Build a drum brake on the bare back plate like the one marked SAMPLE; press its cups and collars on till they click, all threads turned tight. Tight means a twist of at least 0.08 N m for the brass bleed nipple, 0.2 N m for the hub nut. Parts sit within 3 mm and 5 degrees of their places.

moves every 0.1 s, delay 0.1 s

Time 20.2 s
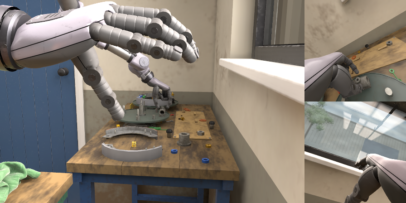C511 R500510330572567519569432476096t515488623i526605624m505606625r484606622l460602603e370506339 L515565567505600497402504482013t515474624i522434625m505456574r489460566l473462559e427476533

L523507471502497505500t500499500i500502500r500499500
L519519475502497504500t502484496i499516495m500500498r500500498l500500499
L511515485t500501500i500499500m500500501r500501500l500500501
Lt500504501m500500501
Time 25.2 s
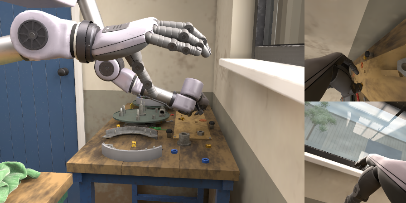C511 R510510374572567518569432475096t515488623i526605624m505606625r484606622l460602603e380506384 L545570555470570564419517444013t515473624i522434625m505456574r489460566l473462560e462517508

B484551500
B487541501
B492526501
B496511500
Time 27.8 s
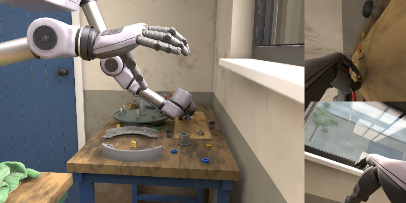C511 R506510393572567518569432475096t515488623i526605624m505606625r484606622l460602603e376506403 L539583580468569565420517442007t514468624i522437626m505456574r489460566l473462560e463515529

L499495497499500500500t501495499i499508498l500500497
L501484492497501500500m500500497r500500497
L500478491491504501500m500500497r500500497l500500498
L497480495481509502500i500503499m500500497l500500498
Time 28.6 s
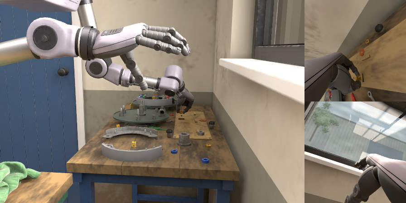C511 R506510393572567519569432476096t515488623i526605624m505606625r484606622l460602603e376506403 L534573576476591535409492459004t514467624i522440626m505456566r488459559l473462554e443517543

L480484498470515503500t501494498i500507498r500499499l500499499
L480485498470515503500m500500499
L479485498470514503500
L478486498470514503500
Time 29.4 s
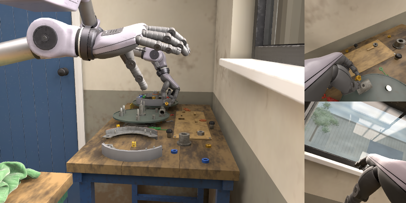C511 R506510393572567519569432475096t515488623i526605624m505606625r484606622l460602603e376506403 L518563571470591471405473515004t514467624i522440626m505456565r488458558l472461553e431488588

L490499503471513503500
L495505503474512502500
L498507501481509501500
L499504499490504501500
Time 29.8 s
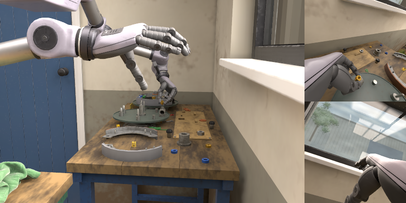C511 R506510393572567518569432475096t515488623i526605624m505606625r484606622l460602603e376506403 L514563571459572444411482542004t514467624i522440626m505456565r488458558l472461553e444489587

L499501500497501501500
Lt501495499i500504499m500500501
Lr500501501l500500501
L501500501m500500502l500501501
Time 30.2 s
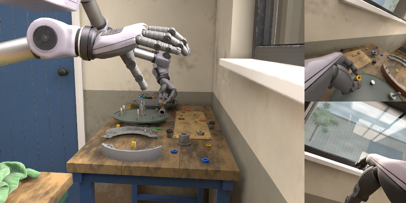C511 R506510393572567518569432475096t515488623i526605624m505606625r484606622l460602603e376506403 L513563571458570443412483544004t514467624i522440626m505456566r488458559l472461553e445489586

L502500502501500500500r500501501
L503501503
L503501503
L502501502
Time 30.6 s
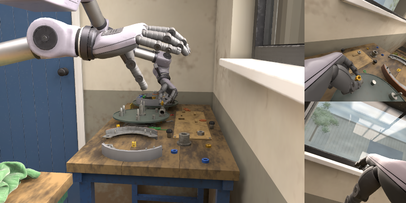C511 R506510393572567518569432475096t515488623i526605624m505606625r484606622l460602603e376506403 L514563572458571443412483544004t514467624i522440626m505456567r488459559l473461554e447490586

L501501502
L500502501
L500502500
hold
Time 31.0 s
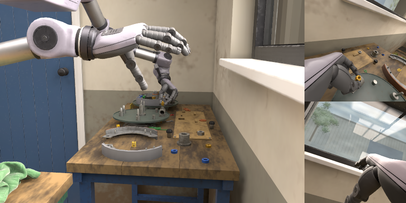C511 R506510393572567518569432475096t515488623i526605624m505606625r484606622l460602603e376506403 L514564572458571443412483544004t514467624i522440626m505456567r488459559l473461554e447490585

L501501500
L501502500
L500502500
L499502500
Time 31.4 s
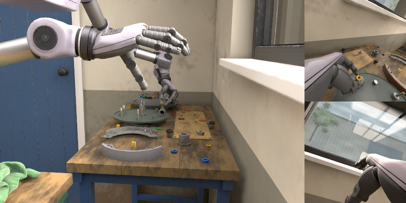C511 R506510393572567518569432475096t515488623i526605624m505606625r484606622l460602603e376506403 L515565572458571443412483544004t514467624i522440626m505456567r488459559l473461554e448491585

L499502500
L500500500
hold
Lt500496499m500500501r500500501l500500501
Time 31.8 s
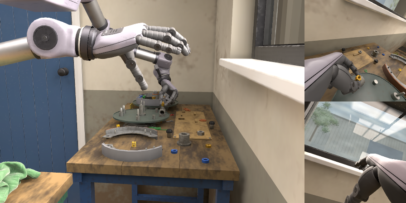C511 R506510393572567518569432475096t515488623i526605624m505606625r484606622l460602603e376506403 L515565572458571443412483544004t514467624i522440626m505456567r488459559l473461554e448491585

L500500499
hold
hold
hold
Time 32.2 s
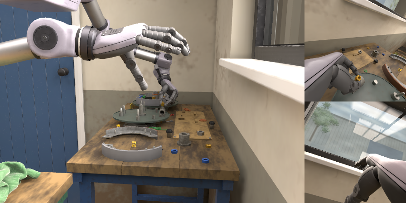C511 R506510393572567518569432475096t515488623i526605624m505606625r484606622l460602603e376506403 L515565572458571443412483544004t514467624i522440626m505456568r489459560l473461555e448491585

hold
L499499499500500499500
L497499498
L496500498
L498501499
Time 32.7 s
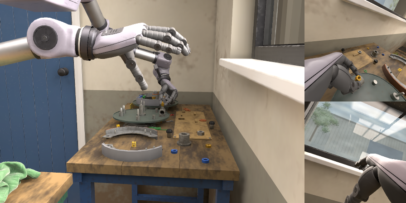C511 R506510393572567518569432475096t515488623i526605624m505606625r484606622l460602603e376506403 L514564571459571443412483544004t513467624i522440626m505456568r489459560l473461555e446490585

L500502499
L500503500
L500503500
hold
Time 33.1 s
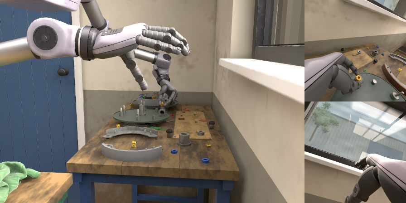C511 R506510393572567518569432475096t515488623i526605624m505606625r484606622l460602603e376506403 L514565571459571443412483544004t513467624i522440626m505456568r489459560l473461555e446491585

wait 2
Lt501498500i500502500
Lt500501500i500499500
hold
Lt500501500
Lt500501500i500499500
Lt500502500i500498500
Lt500504500i500496500
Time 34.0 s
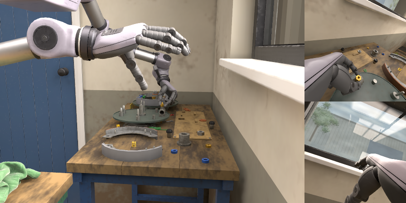C511 R506510393572567518569432475096t515488623i526605624m505606625r484606622l460602603e376506403 L514566571459571443412483544007t513469624i522437626m505456568r489459560l473461555e447491585

Lm500500502r500500501l500500501
Lt501502500m500500504r500501503l500501503
Lm500500504r500501504l500501503
Lt501501500m500500503r500500504l500501503
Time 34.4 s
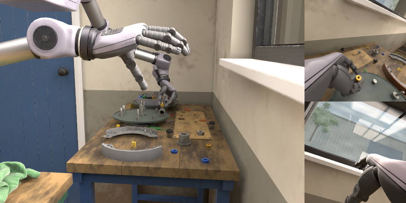C511 R506510393572567518569432475096t515488623i526605624m505606625r484606622l460602603e376506403 L514566571459571443412483544011t514472624i522434626m505456572r489460563l473462558e447491585

Li500501500m500500502
L500494501501497500500t501500500l500500501
L499486501503492501500t501500500m500500501r500500501
L498486501507485503500
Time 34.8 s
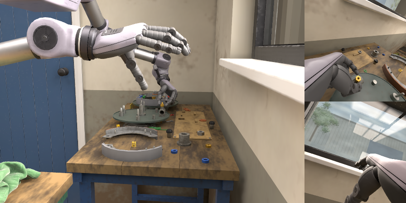C511 R506510393572567518569432475096t515488623i526605624m505606625r484606622l460602603e376506403 L514563571461572443410482539012t515472624i522435626m505456574r489460566l473463559e443488588

L497491500510478504500
L497496499512473505500
L497497499513471505500
L498497498512472504500
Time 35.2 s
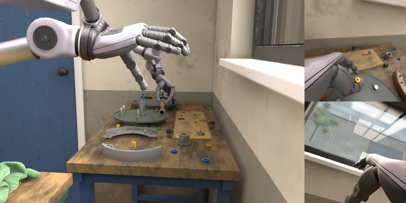C511 R506510393572567519569432475096t515488623i526605624m505606625r484606622l460602603e376506403 L513561572475579444404471502012t515472624i522435626m505456574r489460566l473463559e431474597

L498496496511474504500
L498496496511473504500
L498496497512472504500
L497497497513471505500
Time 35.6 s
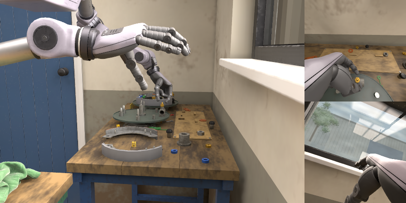C511 R506510393572567518569432475096t515488623i526605624m505606625r484606622l460602603e376506403 L513559570488586450411469467012t515472624i522435626m505456574r489460566l473463559e425472598

L498497498513471505500
L499497499513471505500
L499497499513471505500
L499498498513471505500
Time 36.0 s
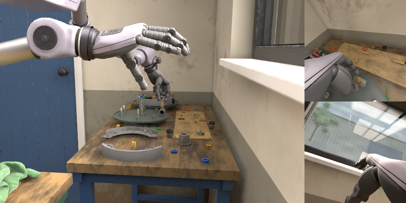C511 R506510393572567518569432475096t515488623i526605624m505606625r484606622l460602603e376506403 L512558570501594466438474426012t515472624i522435626m505456574r489460566l473463559e416491583

L498499497513470506500
L498500497513471506500
L499500497513471506500
L500501496513471507500
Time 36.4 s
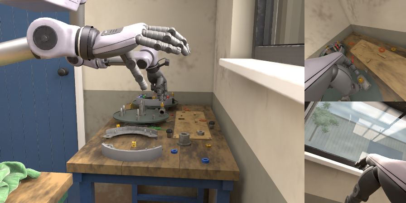C511 R506510393572567518569432475096t515488623i526605624m505606625r484606622l460602603e376506403 L512557570505599485475487404012t515472624i522435626m505456574r489460566l473463559e421510558

L500501495513471507500
L500501496510478506500
L500502497505488504500
hold
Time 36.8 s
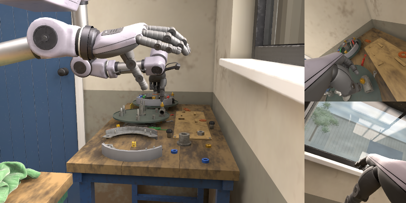C511 R506510393572567518569432475096t515488623i526605624m505606625r484606622l460602603e376506403 L512557569501600500506500400012t515472624i522435626m505456574r489460566l473463559e431517542

hold
hold
L500500500
L500500500500502500500
L500503501500513500500
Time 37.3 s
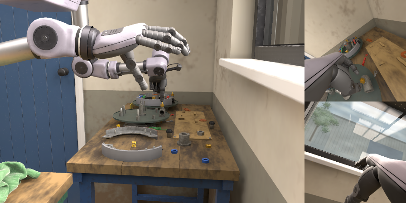C511 R506510393572567518569432475096t515488623i526605624m505606625r484606622l460602603e376506403 L512557569500600500506500400012t515472624i522435626m505456574r489460566l473463559e432518542

L500506501500524500500
L500507501500530500500
L501507501500530500500
L501511501500521500500
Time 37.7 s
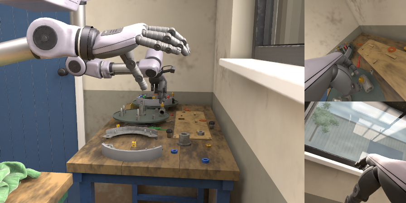C511 R506510393572567518569432475096t515488623i526605624m505606625r484606622l460602603e376506403 L512560570499600500468500405012t515472624i522435626m505456574r489460566l473463559e422515547

L500516500500511499500
L500512499500504499500
hold
hold
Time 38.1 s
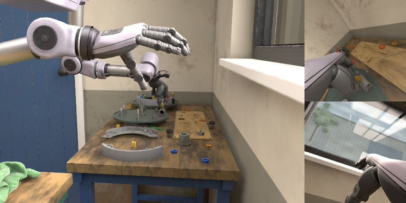C511 R506510393572567518569432475096t515488623i526605624m505606625r484606622l460602603e376506403 L512564570500600500458500409012t515472624i522435626m505456574r489460566l473463559e419514548

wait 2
Lt500497500i500505499
Lt500496500i500506499
Lt500496500i500506500
Lt500496500i500500501
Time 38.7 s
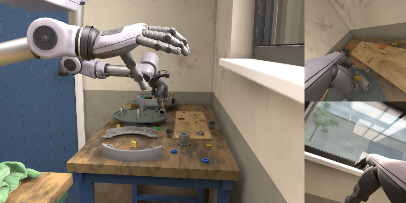C511 R506510393572567518569432475096t515488623i526605624m505606625r484606622l460602603e376506403 L512564570500600500458500409007t515470624i522439625m505456574r489460566l473463559e419514548

L500501500t500496500i500499500
Lt500496500
Lt500498499i499506498
Lt501492497i499512496m500500498r500500498l500500498
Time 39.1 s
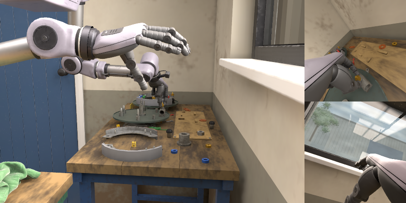C511 R506510393572567518569432475096t515488623i526605624m505606625r484606622l460602603e376506403 L512564570500600500459500409002t515466624i522441625m505456574r489460566l473463559e419514548

Lt501488496i499515495m500500497r500500497
Lm500500497r500500497l500500497
Lm500500497r500500497
Lt502488496m500500497r500500497l500500498
L500500500500512500500t503487496i499513495m500500497r500500497l500500498
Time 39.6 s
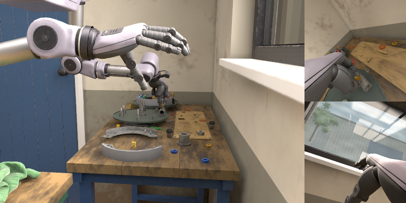C511 R506510393572567518569432475096t515488623i526605624m505606625r484606622l460602603e376506403 L512564570500600500459500409001t514465624i521442625m505456569r489460561l473463556e419514548

L500500501500534500500i499514495m500500497r500500497l500500498
L500500502500551500500t503486495i499515494m500500497r500499497l500499498
L500500502500557500500t503485495i499516494m500500497r500499497l500499498
L501500501499557500500t503483494i499517493m500500497l500499498
